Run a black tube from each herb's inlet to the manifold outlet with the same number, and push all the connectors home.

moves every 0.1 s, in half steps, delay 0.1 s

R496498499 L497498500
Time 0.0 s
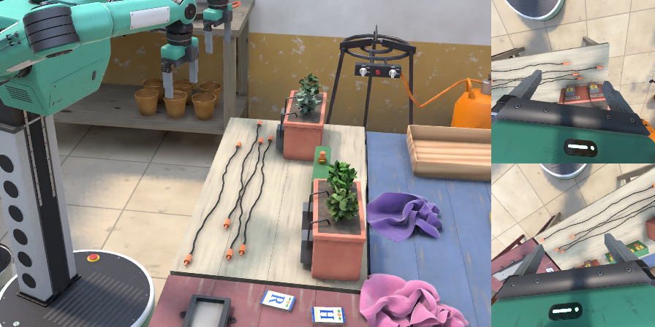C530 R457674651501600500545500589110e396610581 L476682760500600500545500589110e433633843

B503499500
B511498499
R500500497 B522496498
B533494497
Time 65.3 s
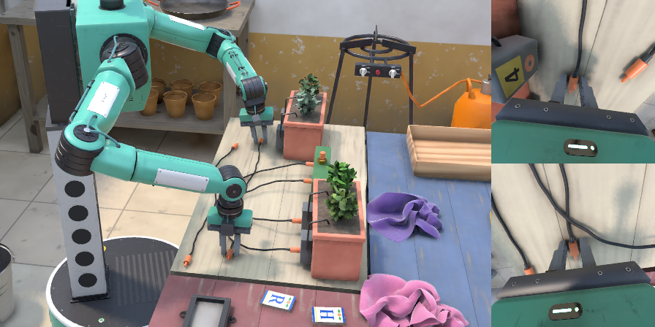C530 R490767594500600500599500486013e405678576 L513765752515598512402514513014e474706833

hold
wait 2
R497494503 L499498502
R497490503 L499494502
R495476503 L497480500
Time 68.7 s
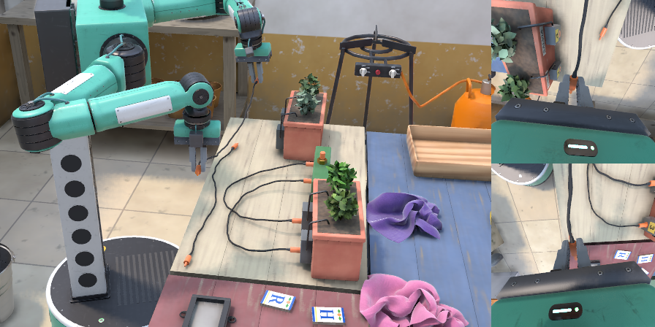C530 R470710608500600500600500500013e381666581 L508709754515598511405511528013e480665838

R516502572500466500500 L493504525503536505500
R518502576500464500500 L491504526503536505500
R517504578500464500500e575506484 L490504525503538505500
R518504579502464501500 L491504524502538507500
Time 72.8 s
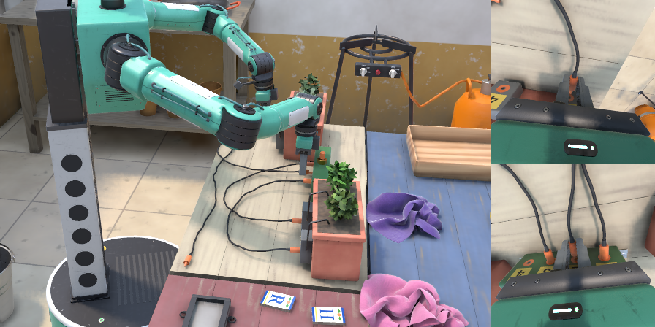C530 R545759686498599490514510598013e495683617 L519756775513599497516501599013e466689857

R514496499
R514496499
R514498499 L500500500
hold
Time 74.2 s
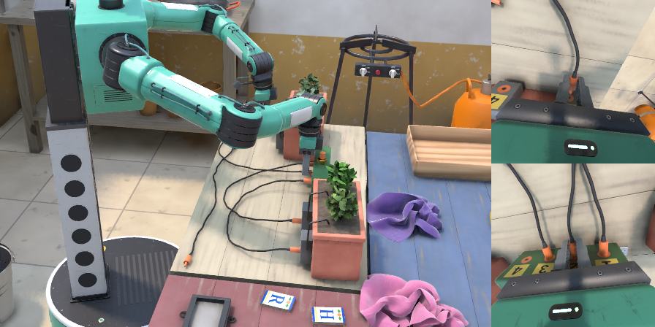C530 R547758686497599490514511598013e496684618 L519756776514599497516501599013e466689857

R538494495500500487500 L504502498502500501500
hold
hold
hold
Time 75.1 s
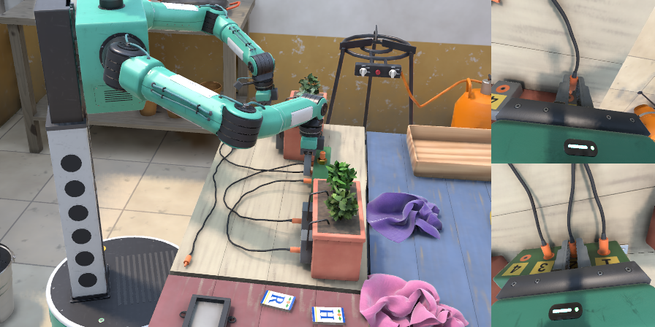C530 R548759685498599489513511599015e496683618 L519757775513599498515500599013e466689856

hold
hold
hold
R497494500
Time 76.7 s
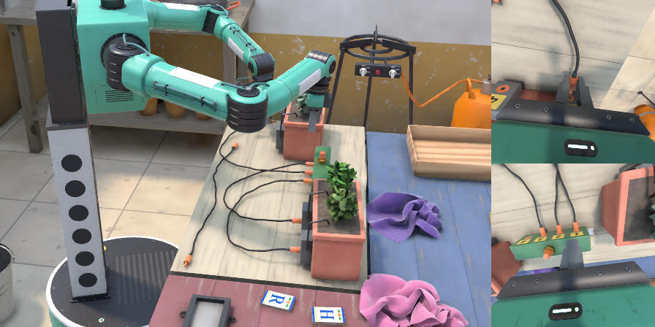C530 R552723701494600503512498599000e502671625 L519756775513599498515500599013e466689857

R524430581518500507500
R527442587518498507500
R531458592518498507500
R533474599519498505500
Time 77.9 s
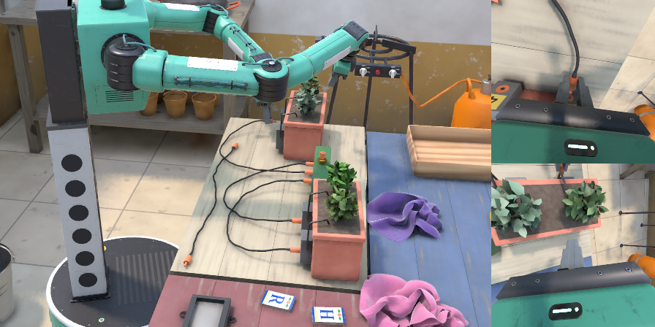C530 R572717757478589541512461591000e514678674 L519757776513599498516500599013e466689857

R509594536516500505500
R506592528515500504500
R504588521510500503500
R500580513507500501500
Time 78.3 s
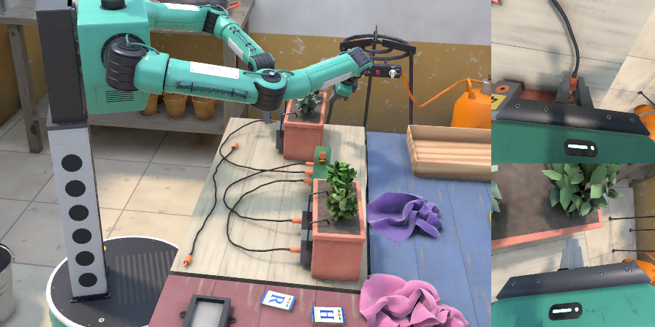C530 R574737765474583550514452586000e512689683 L519757776513599498515500599013e466689857

R495570509
R492556504 L501498498
R489542501 L505498497
R488530498 L512498494
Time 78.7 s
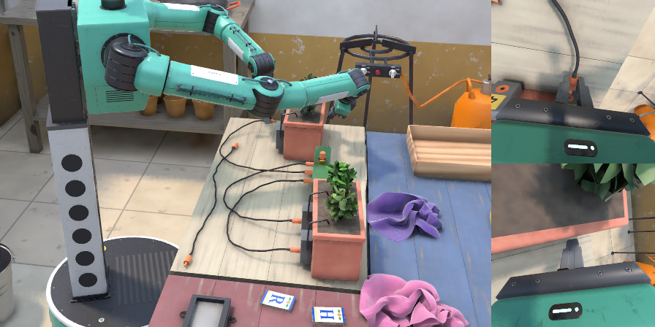C530 R573751767474581552514450585000e510695686 L520757776513599498516500599013e466689856

R490518497 L516500493
R491508498 L518500494
R493502499 L515498497
R492498501 L514498496
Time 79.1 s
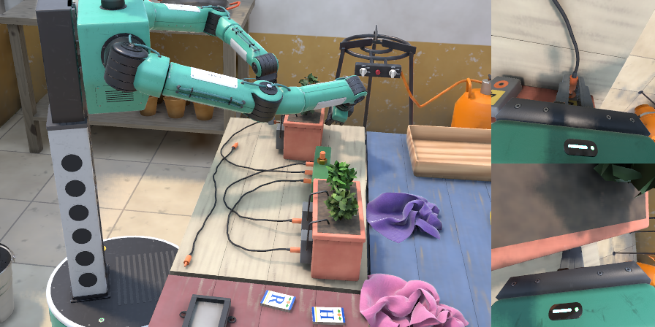C530 R572755767474581552514450585000e510697685 L523757774513599498515500599013e468690854

L515498497
R490498500 L515496497
R488498498 L513496497
R487498500 L510496498
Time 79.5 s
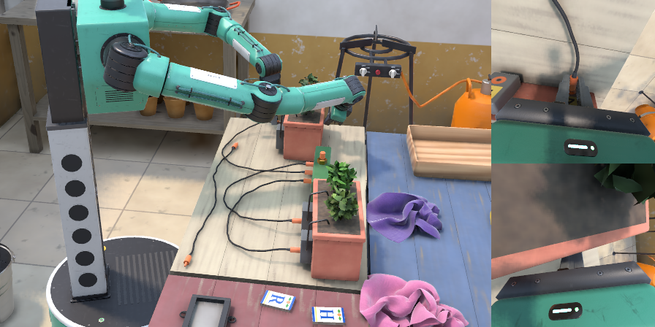C530 R571755767474582552514450586000e510697683 L525757774512599498516500599013e469690853

R483498502
hold
R483500505
hold
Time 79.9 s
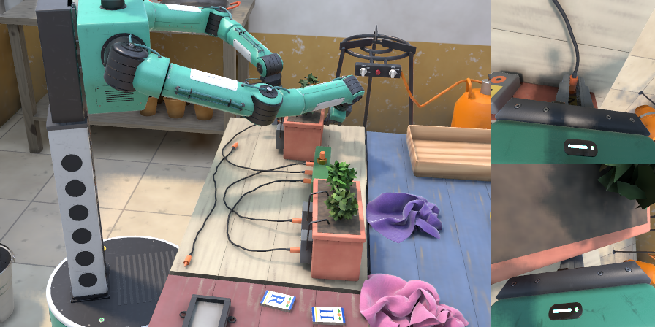C530 R571755766476582552514450585000e510697681 L525757774511599498515500599013e469690853

hold
R482498506 L513496497498500493500
R479498506 L518496497
R474500507 L525496495499500492500
R471500507 L529496496499500489500
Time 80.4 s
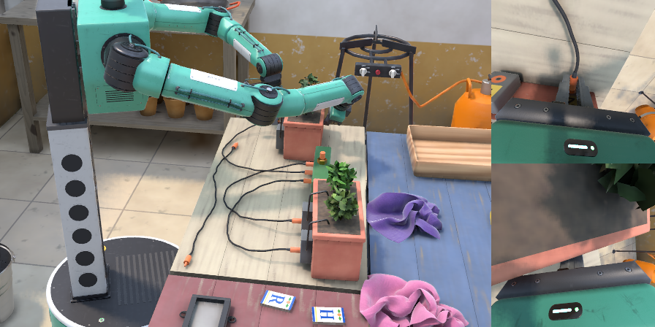C530 R571754766477582552514450585000e510697680 L526757774512599498516500599013e469690852

R468500508 L529494496
R467502512 L533494494
hold
hold
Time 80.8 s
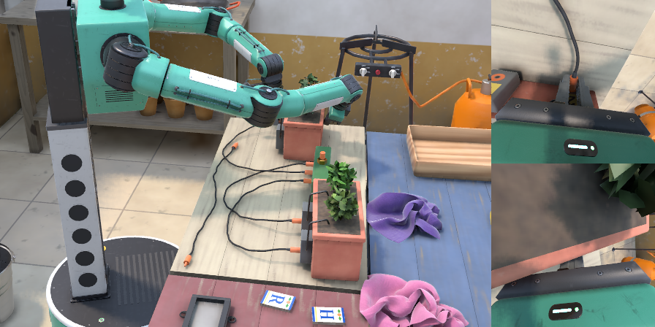C530 R571754765479583552514450585000e510697678 L527757774512599498515500599013e469690852

hold
hold
R473502511 L524496496
R481500508 L515496497498500493500
R489498504 L508498499498500496500
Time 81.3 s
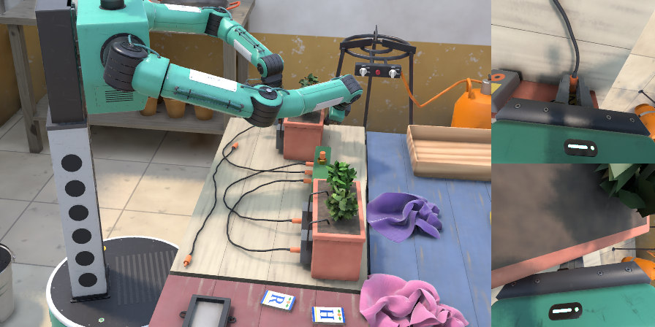C530 R571754765478582552514450585000e510697679 L527757774513599498515500599013e469690852

R496496499 L501498498500502497513e500498500
R497496497 L500498500e501496498
L496500499498500499500e500498500
R496496499 L496498499
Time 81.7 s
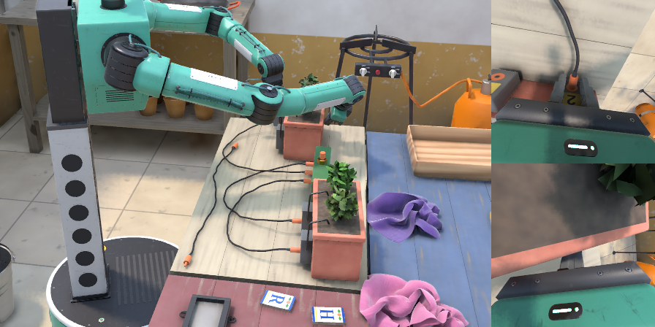C530 R571754765474582552514450585000e510697682 L527757774513599498516500599026e469689852

hold
R500494500 L497494500
R504492498 L497490500
R505480497 L494478501
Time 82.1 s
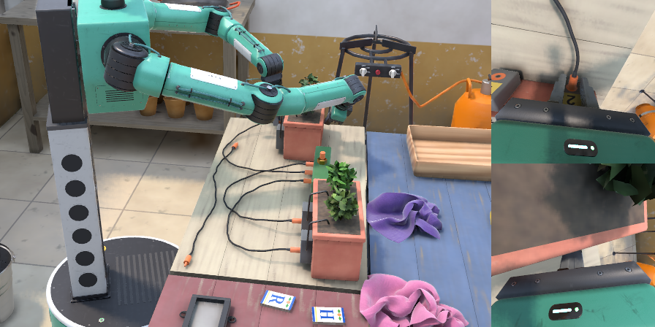C530 R571753766474581552514450585000e510696682 L527756774513599497516500599026e469689853

R507468495 L492466501
R508450496 L488452498500498500500
R507434498500502500534 L484444497500496500508
R505418497499504502500 L479444494500492500500
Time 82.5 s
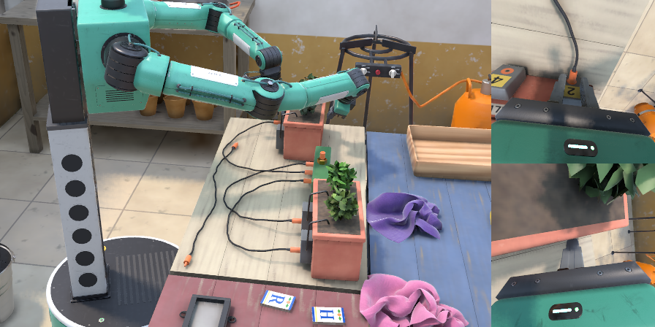C530 R574744765474581552514450585001e512691682 L525747774514599497514501599034e469685854

R503406497496508502500 L476450488500486500500
R498396499496512502500 L471460482500478500500
R500392497494514501500 L468472476500472500500e511490486
R498394493493518502500 L464486471502466501500e514492483
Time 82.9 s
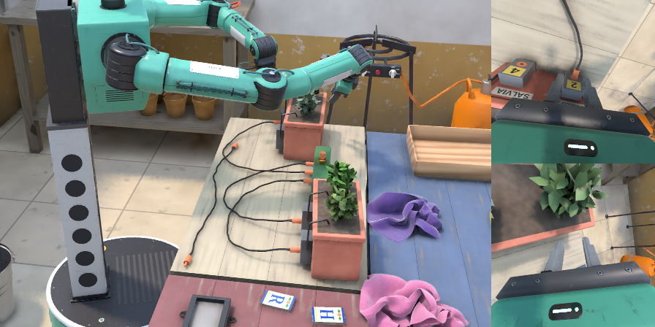C530 R574726765477582552521452585034e513684679 L520740771514599499502501600034e469682855

R493400489492520504500 L464494468500464500500
R485416475492520504500 L462500467500462500500
R473430460492520504500 L462502467500462500500
R463452441493522505500 L464504465500462500500
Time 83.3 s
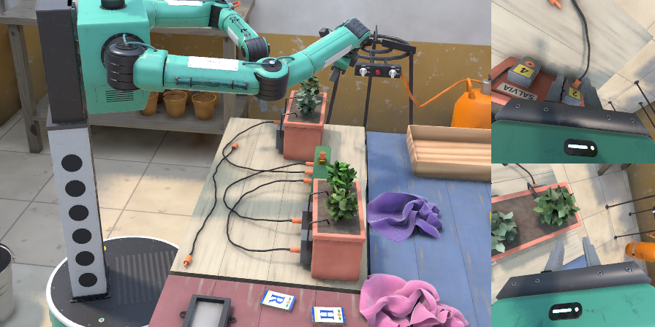C530 R573706761483585550534458584034e515674673 L513739765514599503475500597034e472682851

R456470428493522505500e491488410 L464504465500462500500
R447486416491522505500e481490397 L462504467499462502500
R440494410491520505500e473498393 L463506470499460502500
R436502404492520504500 L461506468500460500500
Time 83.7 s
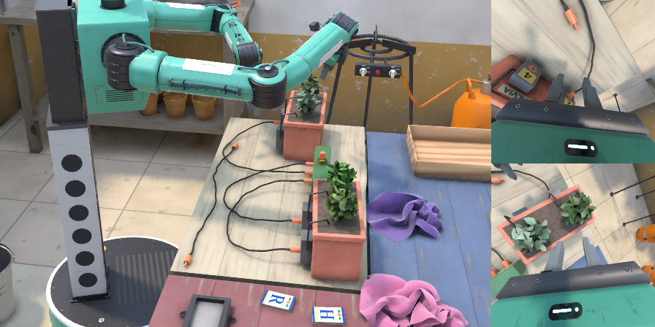C530 R563701746488588547549464580034e512671652 L505740758512599506449500586034e475685845

R437500403492520504500 L462504467500462500500
R437500403491522505500 L464506468500462500500
R436500404492522506500 L464510471500462500500e510516469
R436502407492520506500 L464514471500462500500
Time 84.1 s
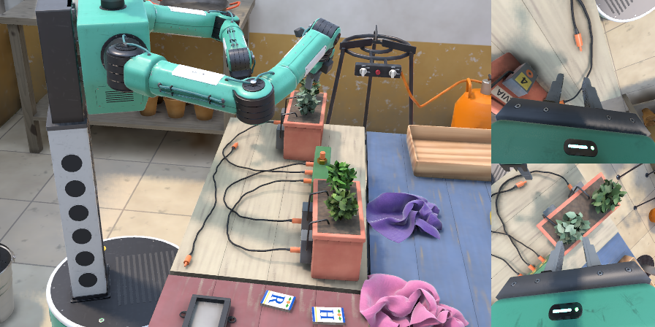C530 R549701722494590543564470571034e501671624 L497742750509599510424500566034e478691836

R438502405491520505500 L466518472500464500500
R438500405491520505500 L469526478500466500500
R438498405492520504500 L475530483500472500500
R438500405492520504500 L480536486500480500500
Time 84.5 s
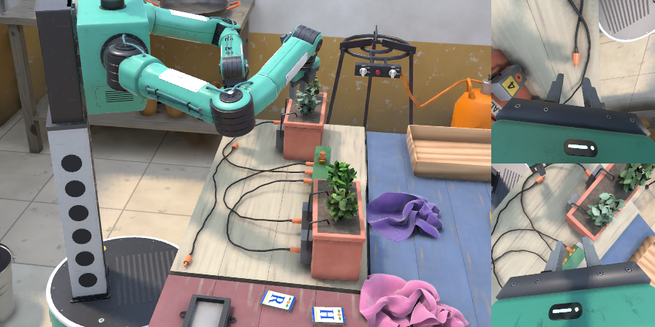C530 R536701702498592538575476562034e487670606 L491747745507599512411500545034e478697830

R436500404491522505500 L486538491500486500500
R436500404491522505500 L491538495500492500500
R438500405491520505500 L496532499500496500500
R438498405492520504500 L496522502
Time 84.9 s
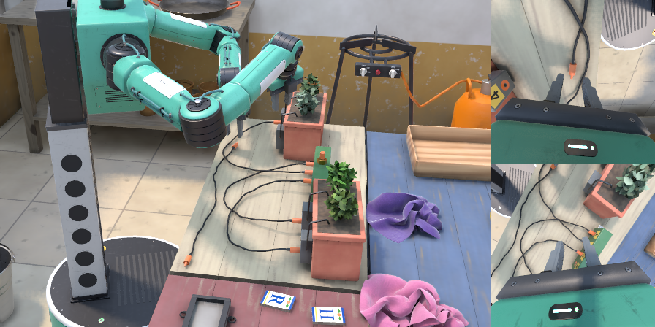C530 R523702681500595533584482551034e469668591 L489755743505599513408500539034e477702829

R438498405492520504500 L497512503e499500502
R436500407491522505500
R438502408491522505500 L499500502
R440510410491520505500
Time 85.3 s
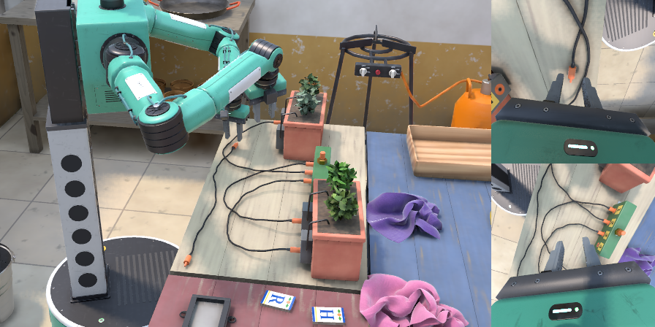C530 R511702664502596528591486539034e452667582 L489757743505599513408500538034e477702829

R440518410492520504500
R441528411492522504500e391494478
R443536415491522505500e393494485
R445546419491522505500e404494494
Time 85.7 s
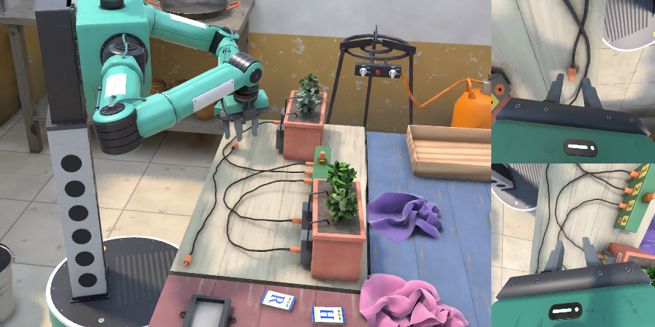C530 R498708642504598521597492523034e422665575 L489757743505599513408500538034e477702829

R446554420490522502500
R446558420490520502500
R446558420492520504500
R446558420492522504500
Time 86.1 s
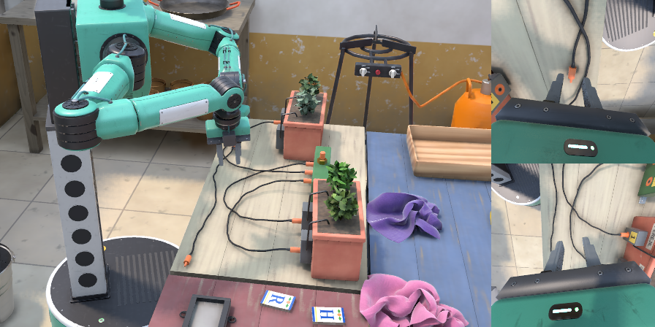C530 R488719627504599515599495510034e406662575 L489757743505599513408500538034e477702829

R446558420490522502500e426486515
R446558420490522502500e435490517
R446556420492522504500e445486517
R446556420491522505500e452486515
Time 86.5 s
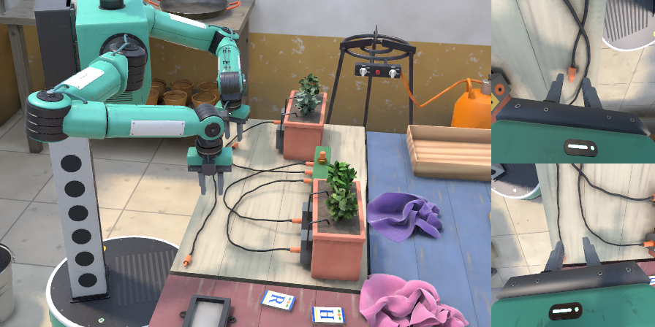C530 R475733607503600508600498492034e386658580 L489757743505599513408500538034e477702829

R449556423492520504500
R453558431492518504500
R460558442493516502500
R469554456493512502500e499502502
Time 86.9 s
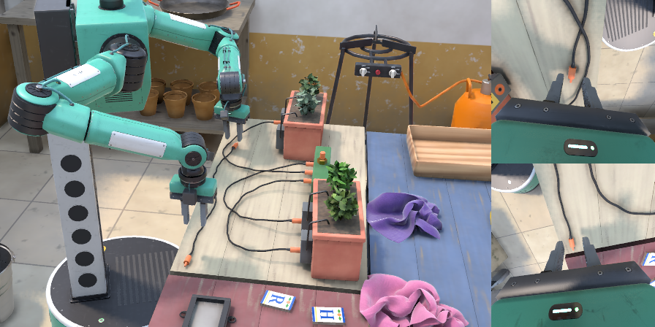C530 R466745593501600502598500480034e380656582 L489757743505599513408500538034e477702829

R477550468496510502500e504510498
R487542484
R492532494498502499500
R497518500
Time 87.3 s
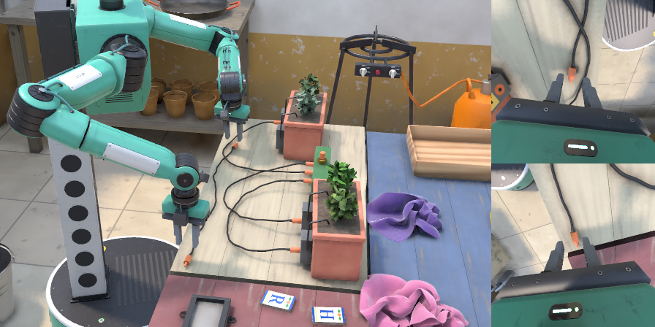C530 R463755587500600500597500474034e380657582 L489757743505599513408500538034e477702829

hold
hold
hold
R497502500
R497506500
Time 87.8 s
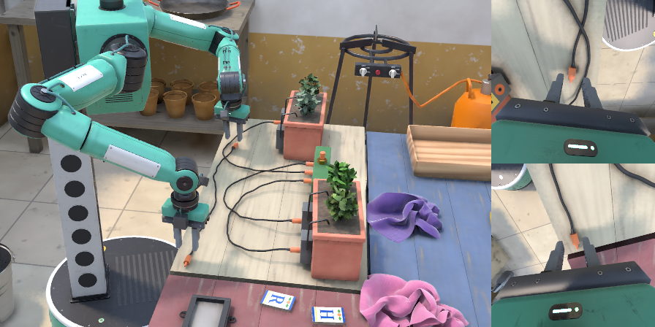C530 R462757587500600500597500474034e381657581 L489757743505599513408500538034e477702829

R499504502
hold
hold
hold
R497504500500498500490 L499504502498498499490
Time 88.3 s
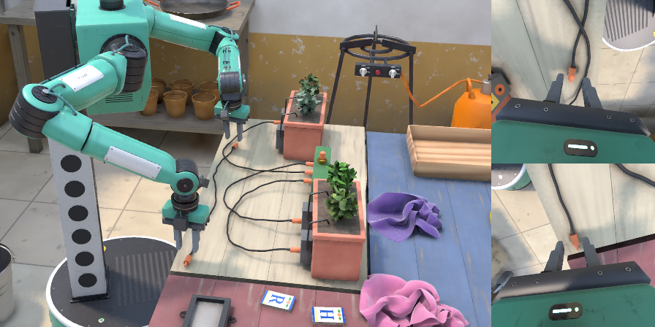C530 R463758587500600500597500474034e382657581 L489757743505599513408500538034e477702829

R497512500500496500500 L500512500500496500500
R500520500500492500500 L500520497500494500500
R501526498500492500500 L500526497500492500500
R498528499500494500500e518514494 L500528500
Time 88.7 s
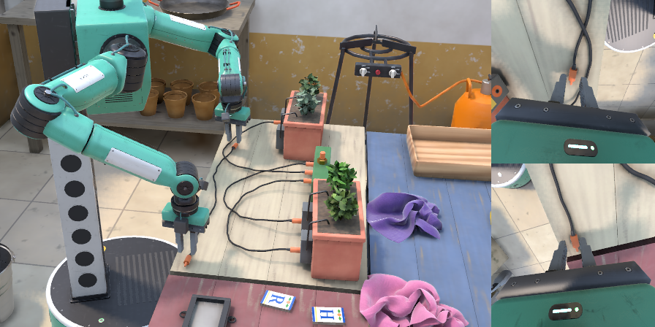C530 R463761587500600500597500477024e383657581 L490760743505599513407500536024e476704828

R497524500498496499500 L499526502500496500500
R497516503 L497518500
R497510503 L497510500
hold
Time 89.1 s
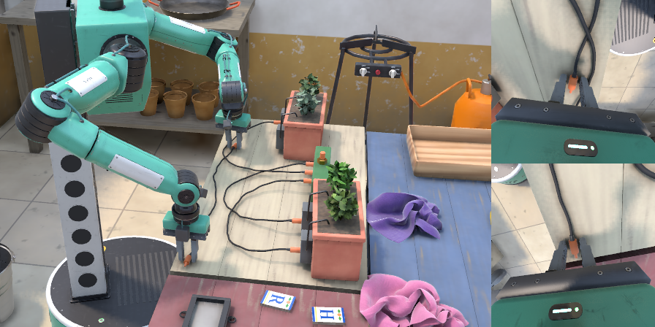C530 R463766587500600499598500480024e386659579 L490765743504599513406500533024e475707828

L499500502
hold
R497498500500500500476 L499498502498500499476
hold
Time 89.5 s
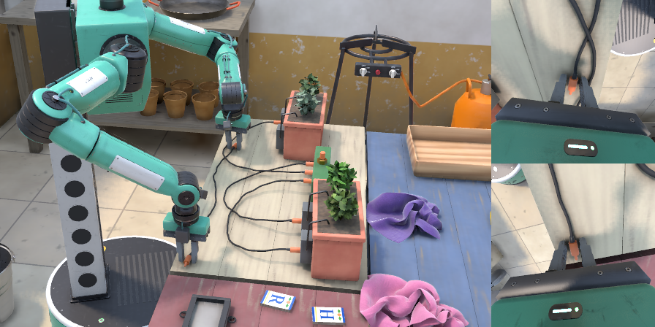C530 R463767587500600499598500480024e387659579 L490766743504599513406500533024e475708828

L499498502500500500500
R499498502
hold
hold
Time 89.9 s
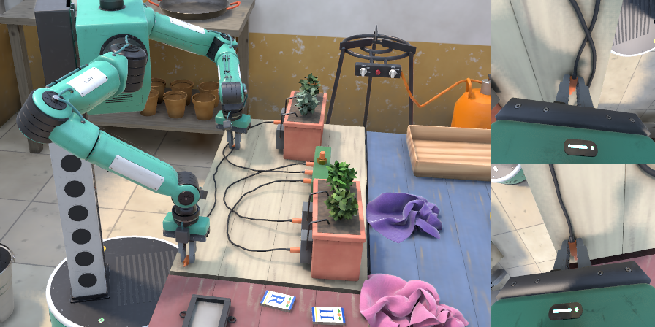C530 R463767587500600500598500480013e387659579 L490766743505599513406500533013e475708828

R499494502 L497496500
R499490504 L497492500
R498476506 L498480499e505486497
R499458507e482494506 L497464497e509478495
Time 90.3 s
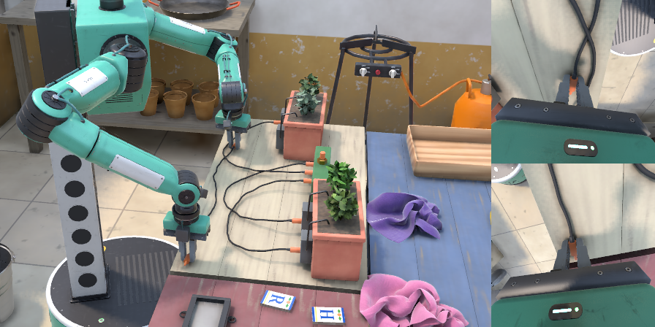C530 R463765587500600500598500480013e386658580 L490764743505599513406500533013e476706828

R499436507e472492509 L495450496e511476496
R498418509e467488512 L495446496e512476494
R498410509e466484513 L497450497
R499414507e477488512 L496462499
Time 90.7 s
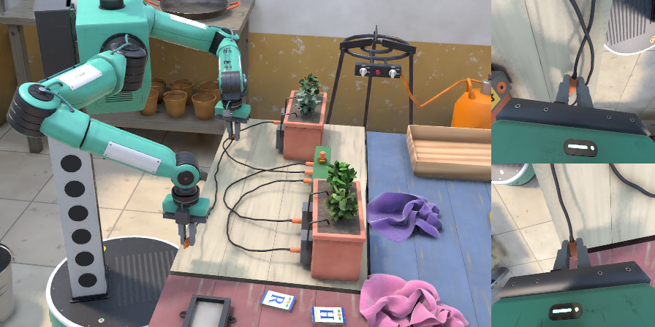C530 R463751588500600499598500480013e380656582 L490755742505599513406500533013e477702827

R499430504e480490509 L497476500
R499452504
R499472502
L497500500
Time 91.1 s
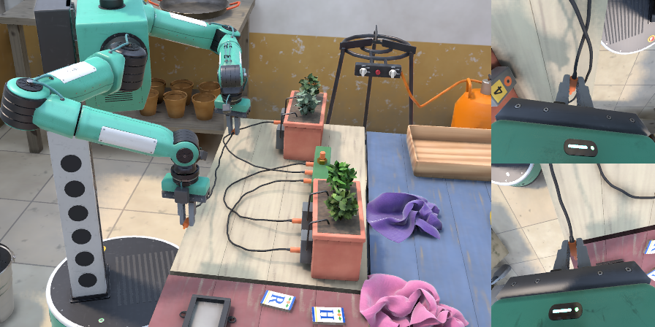C530 R463738589500600499598500480013e375654584 L489751741505599513406500533013e478700827

R499496502
hold
hold
R501498506500496500500 L500498503500502500500
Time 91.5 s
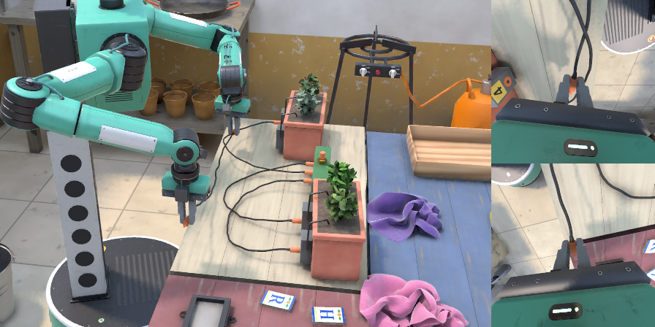C530 R463738589500600500598500480013e375654584 L489751741505599513406500533013e478700827

R507500511500494500500 L502498501500504500500
R513500519500490500500 L503498503500508500500
R520502526500484500500 L506496502500514500500
R529502534500478500500 L510496503498518499500
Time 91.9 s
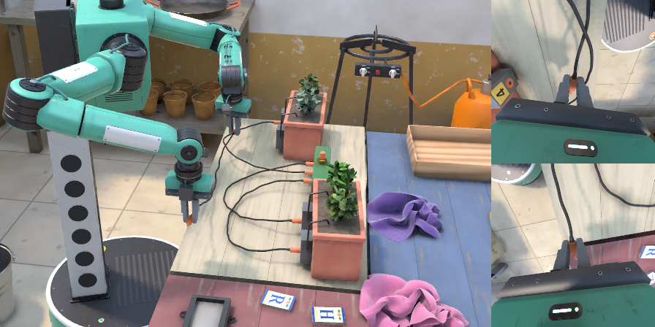C530 R466739592500600500599500488013e379654582 L490751741505599513408500539013e479699827

R536504542500472500500e546514481 L512496504498522499500
R542504550501468498500e559518481 L513496503500526500500
R548506555501464498500e563518479 L515496504500530500500
R550506559500462500500 L516496503500532500500
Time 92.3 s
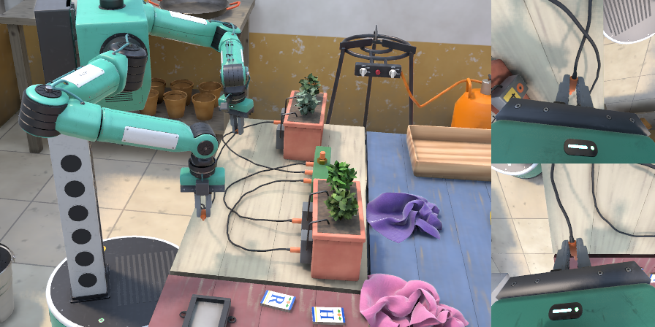C530 R476740602500600500599500511013e390657579 L494750742508599512417500555013e479697828

R552506560500462500500 L517496504500530500500
R552506560501462498500 L516494505500530500500
R550506559501462498500 L515496504498532499500
R550504559500462500500 L515496504498532499500
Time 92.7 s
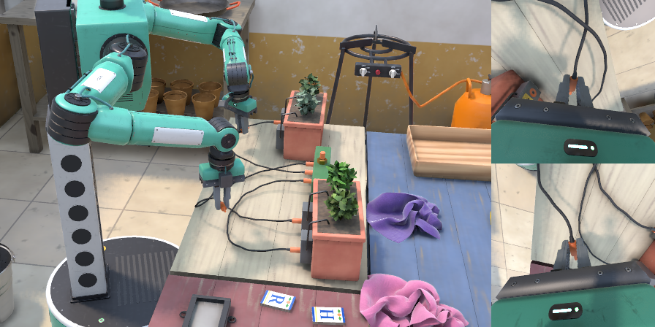C530 R487742615500600500592500538013e407660575 L498750742510599509432500573013e479694830

R553504559500462500500 L516496503500530500500
R553506559501460498500 L517496504500530500500
R552506560500460497500 L516494503500532500500
R550506559500462497500 L515494504498532499500e502482507
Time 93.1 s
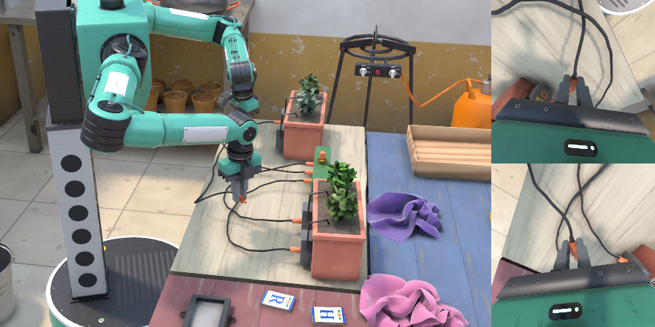C530 R499744627500600500577500563013e425664576 L502749743512599507450500587013e480692831

R550506559500462500500 L515496504498530499500
R550506559500462500500 L516496503500530500500
R552506560500462500500 L516496503500532500500
R552506560501462498500 L516496503500532500500
